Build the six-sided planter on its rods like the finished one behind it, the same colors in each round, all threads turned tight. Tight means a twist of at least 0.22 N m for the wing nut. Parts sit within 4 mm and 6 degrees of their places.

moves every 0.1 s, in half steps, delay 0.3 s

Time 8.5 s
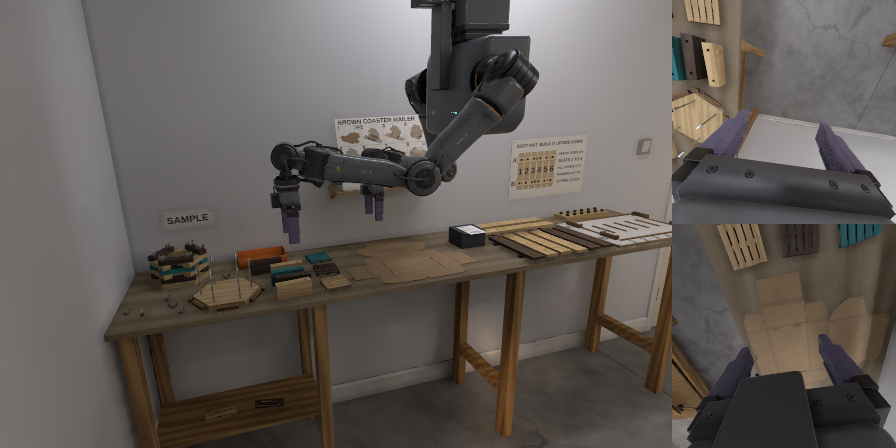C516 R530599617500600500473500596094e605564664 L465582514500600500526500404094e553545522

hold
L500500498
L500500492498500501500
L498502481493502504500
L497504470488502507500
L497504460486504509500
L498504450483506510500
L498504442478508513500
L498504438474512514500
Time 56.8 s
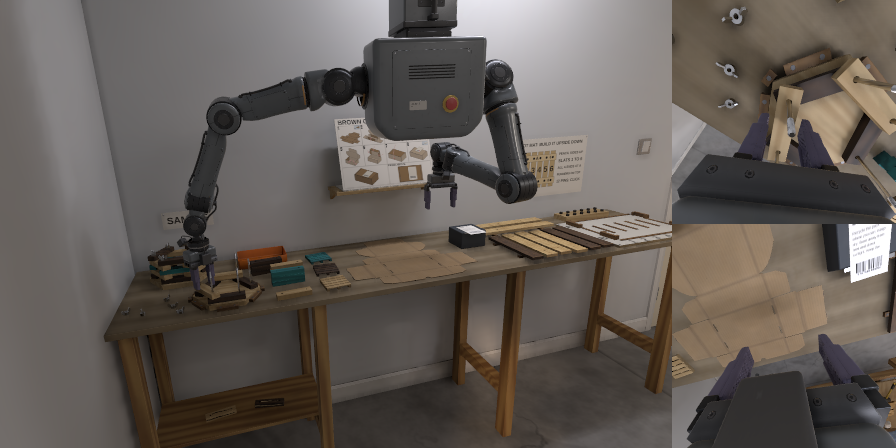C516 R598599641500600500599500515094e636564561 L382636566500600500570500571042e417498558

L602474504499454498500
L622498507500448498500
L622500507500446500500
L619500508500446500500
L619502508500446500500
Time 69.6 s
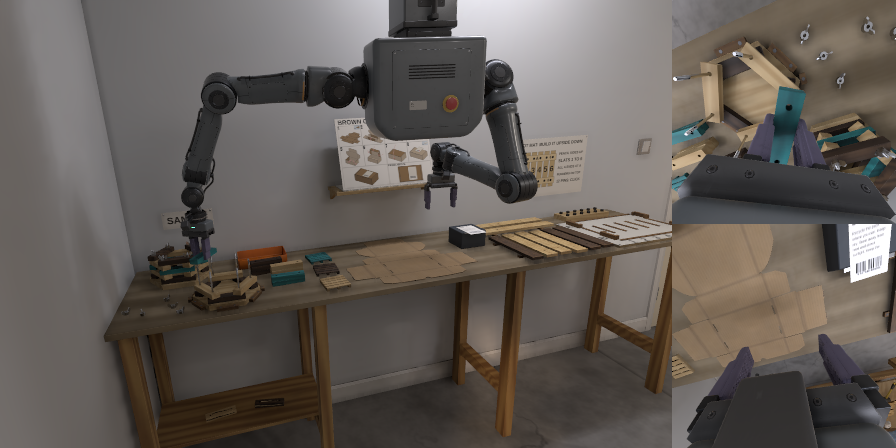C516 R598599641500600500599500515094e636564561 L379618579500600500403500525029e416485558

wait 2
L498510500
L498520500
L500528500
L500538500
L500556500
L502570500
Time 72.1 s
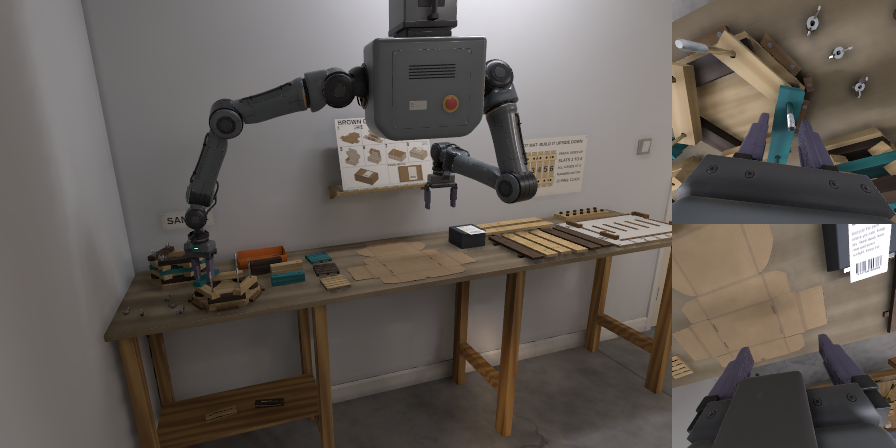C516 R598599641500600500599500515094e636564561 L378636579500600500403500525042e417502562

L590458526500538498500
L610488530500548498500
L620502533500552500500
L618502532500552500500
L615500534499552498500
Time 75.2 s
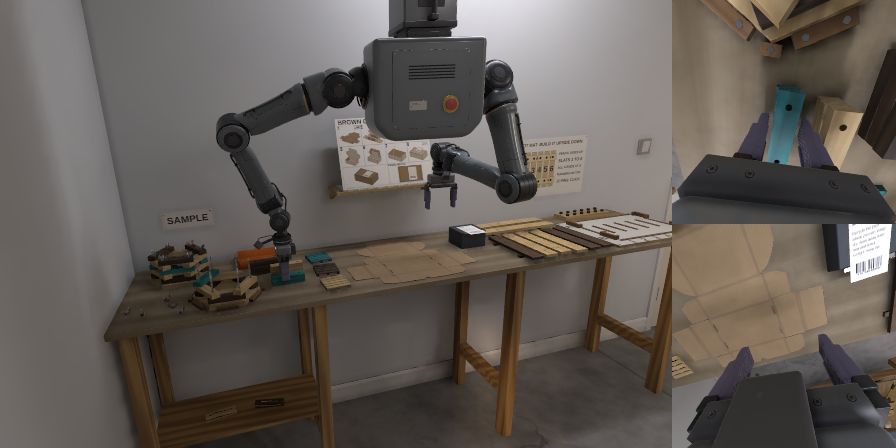C516 R598599641500600500599500515094e636564561 L445648598500600500475500597037e420514566

hold
L500486500
L500466500
L498436500
L496412499500502498500
L480394497500514498500
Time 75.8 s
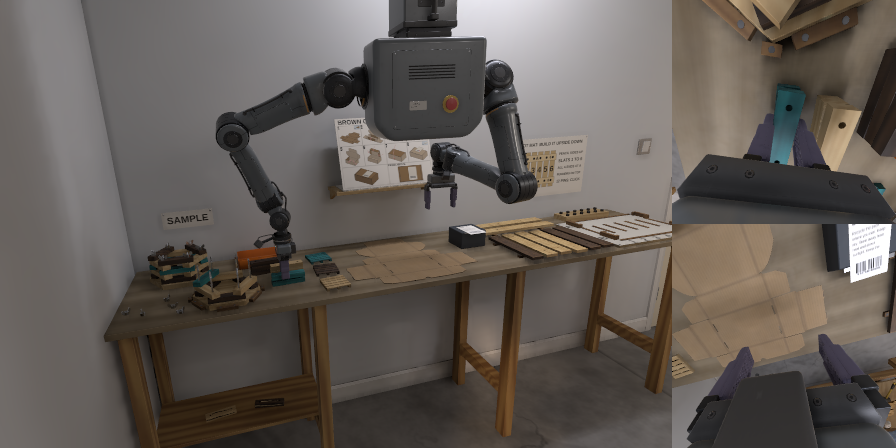C516 R598599641500600500599500515094e636564561 L446647598500600500475500597029e420513565

L461392493500532500500
L429416487500556500500
L401446483498578500500
L389472482500588500500
L391492482500586500500
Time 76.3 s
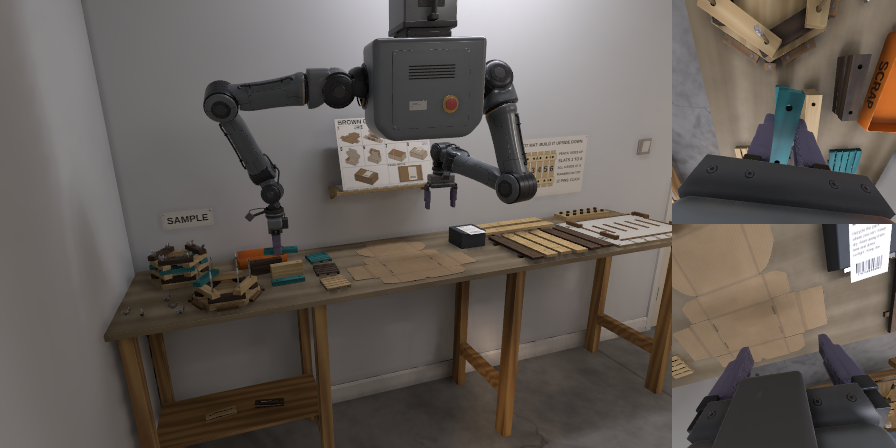C516 R598599641500600500599500515094e636564561 L439620597500600501493499600029e416491561

L407504484500574500500
L429508489500556500500
L461516493500532500500
L484520496500514502500
hold
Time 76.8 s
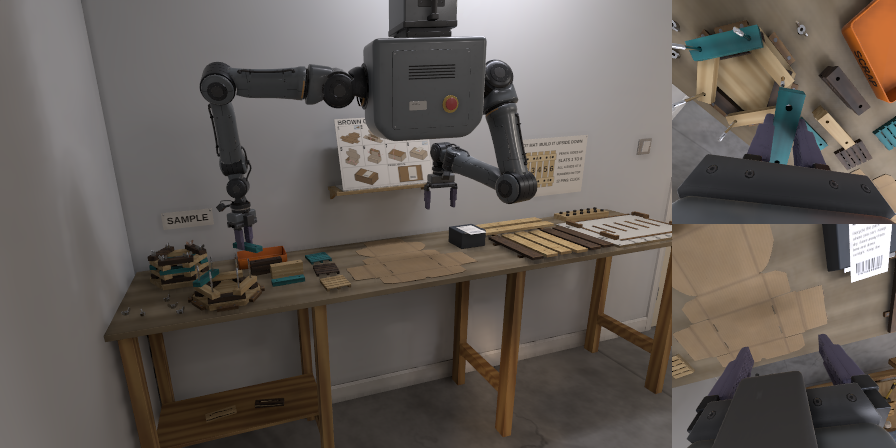C516 R598599641500600500599500515094e636564561 L413615593500600500559500581029e416479558

L500504500
L500500500
hold
hold
hold
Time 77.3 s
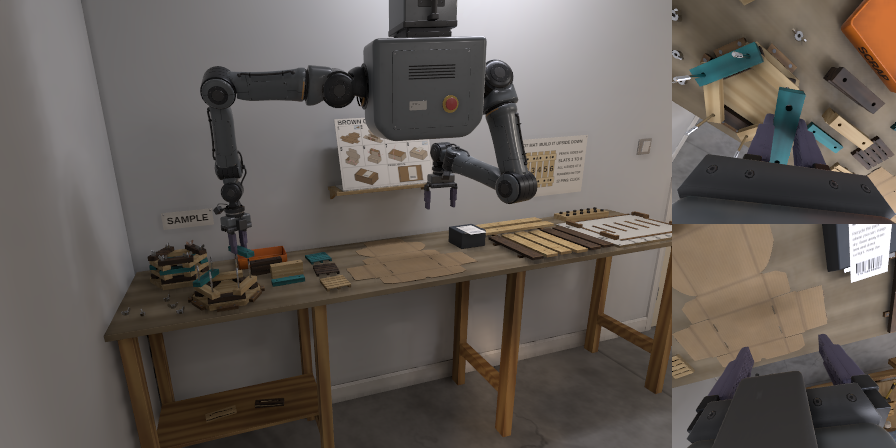C516 R598599641500600500599500515094e636564561 L408618592500600500570500571029e416481559

hold
L500510502
L500520502
L500528500
L498536500
L500556500
L502570500
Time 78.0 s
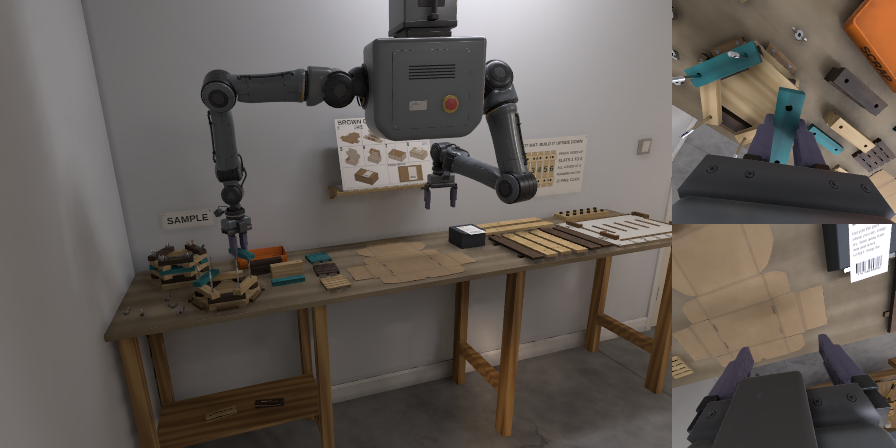C516 R598599641500600500599500515094e636564561 L408621592500600500570500571029e416484559

L502562499
L498544500
L498524500
L500508500500500500513
L500502500
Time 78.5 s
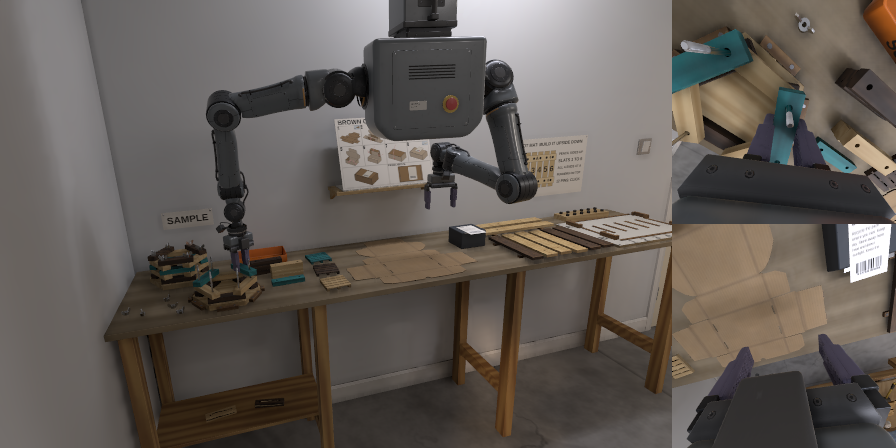C516 R598599641500600500599500515094e636564561 L408636592500600500570500571029e417497561

hold
hold
hold
hold
hold
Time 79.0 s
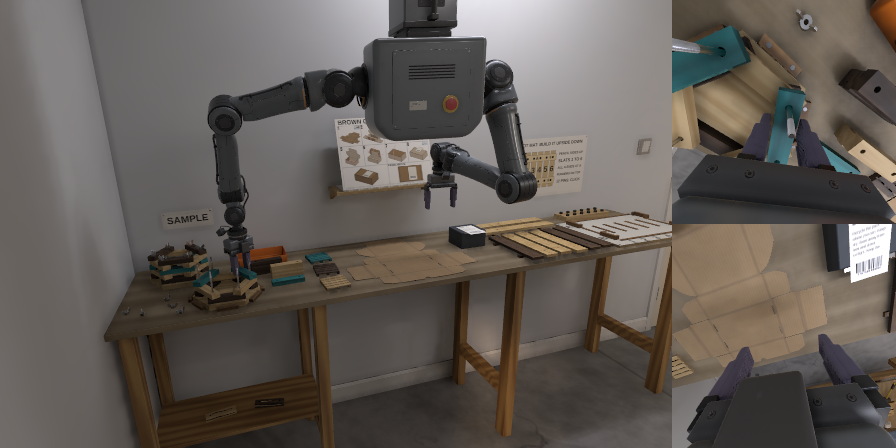C516 R598599641500600500599500515094e636564561 L408639592500600500570500571042e417501562

hold
L498486500
L498468500
L500442502
L506420501500496500500
L528416505500476498500
L559426510500454498500
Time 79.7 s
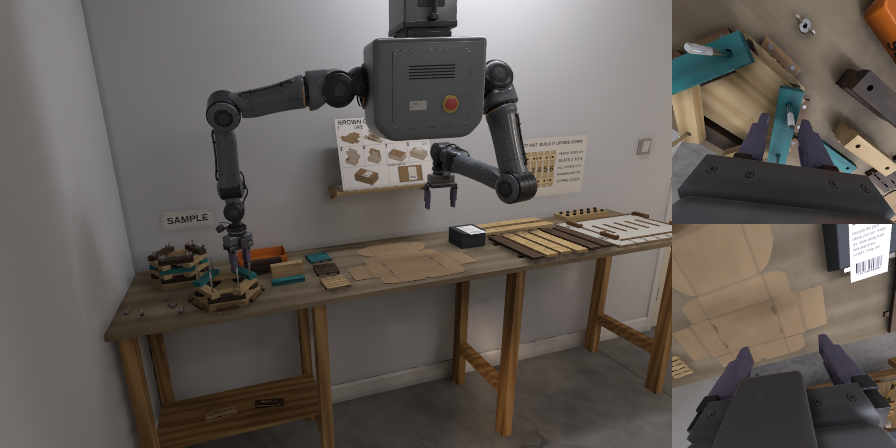C516 R598599641500600500599500515094e636564561 L408634592500600500570500571042e417497561

L593458516500430500500
L613492519500414500500
L617522518500410498500
L607544517500416498500
L579568513500436500500
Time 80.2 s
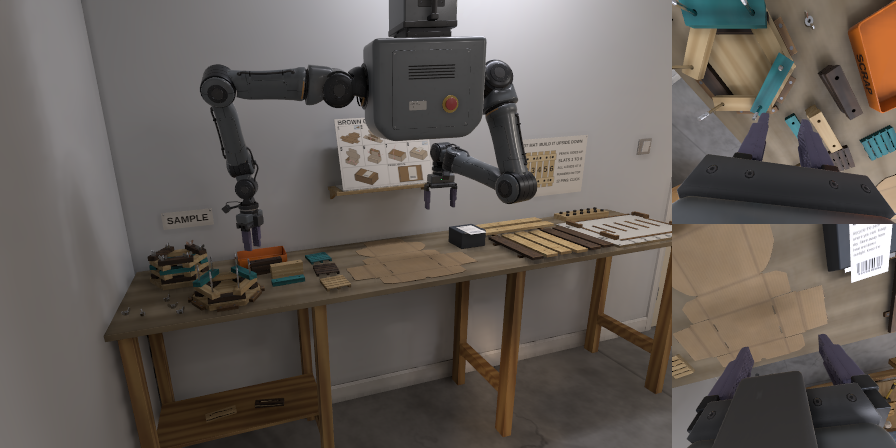C516 R598599641500600500599500515094e636564561 L423616594499600500535500594042e416480559

L550586508500460500500
L524582504500480500500
L508566502e510554517
L500546500500498500500e509536514
L500526502
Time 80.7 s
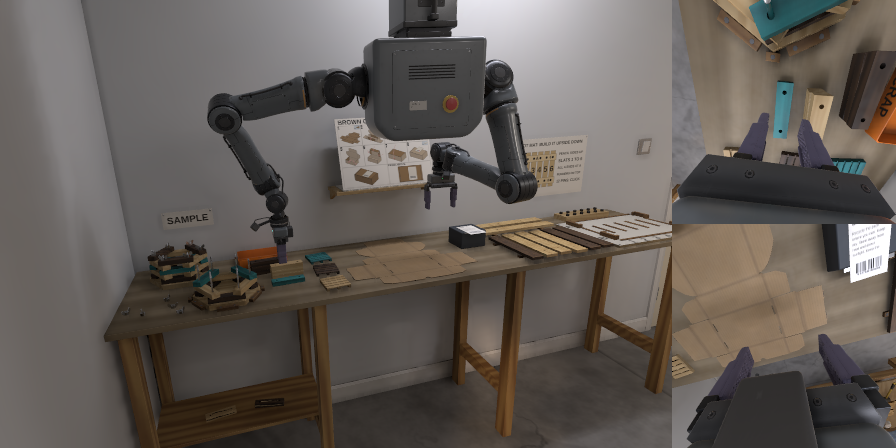C516 R598599641500600500599500515094e636564561 L445633598500600500477500597042e417500562

L500512498
hold
hold
hold
hold
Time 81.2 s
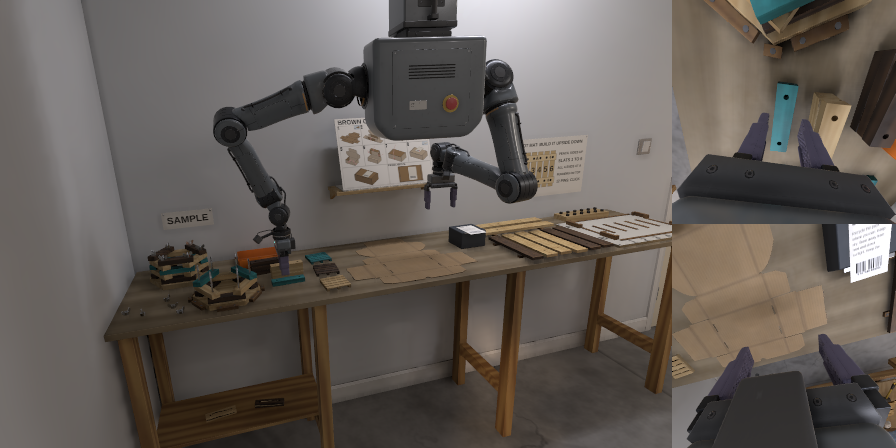C516 R598599641500600500599500515094e636564561 L445642598500600500475500597042e419509565

L500516500500496500500
L500532498500490500500
L502540499
L500540500
L500528500
L500514500500500500478
hold
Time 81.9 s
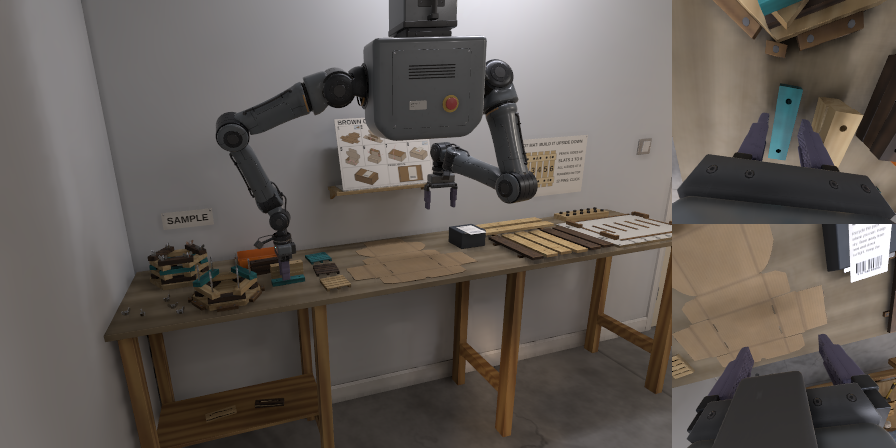C516 R598599641500600500599500515094e636564561 L446648598500600500471500596042e421514565

L500502500
hold
hold
hold
hold
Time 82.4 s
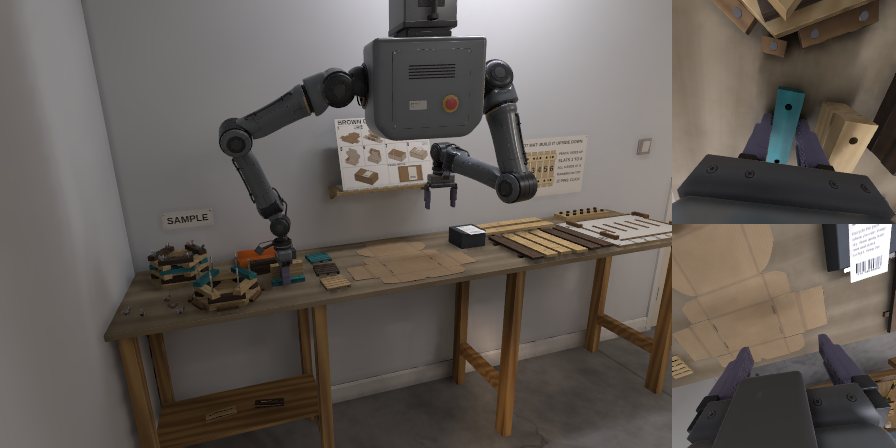C516 R598599641500600500599500515094e636564561 L446652598500600500470500596029e422517566

hold
L500486500
L500466500
L500438500
L498412500
L493392496
L482384488
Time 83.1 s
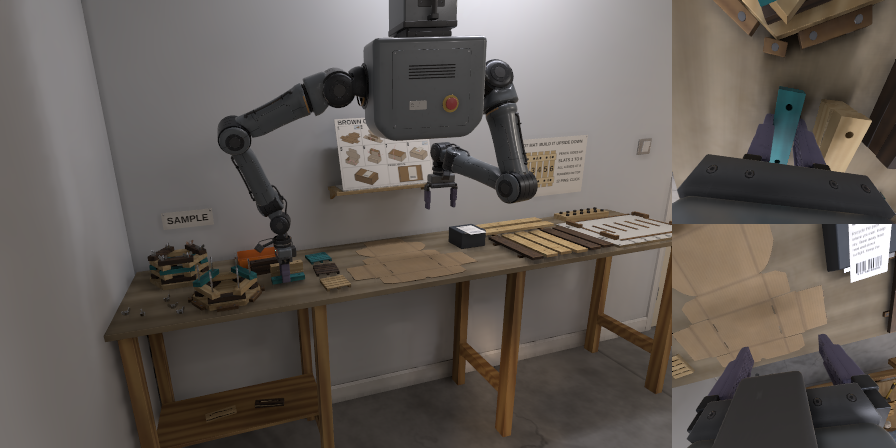C516 R598599641500600500599500515094e636564561 L446649598500600500470500596029e421514565

L461398466
L437422446
L418456429500502500500
L410482423
L406496420500502500500
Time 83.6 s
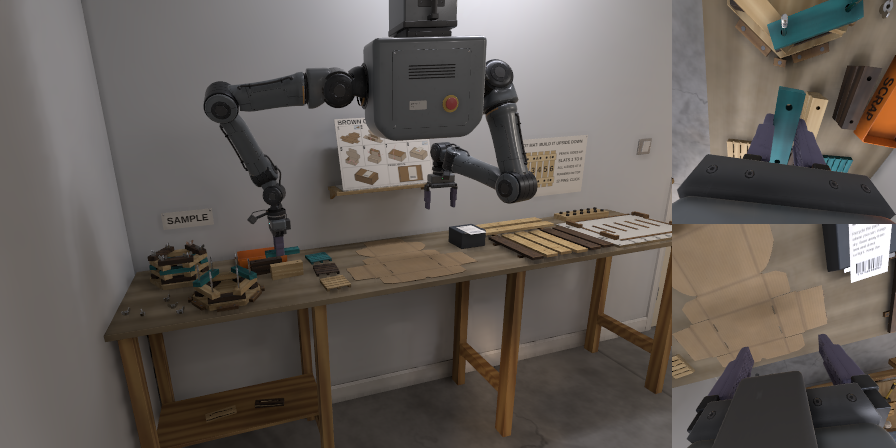C516 R598599641500600500599500515094e636564561 L441621594500600500470500596029e416488560

L404498419500502500500
L410500421500502500500
L415500426500502500500
L430504440
L447508456500502502500
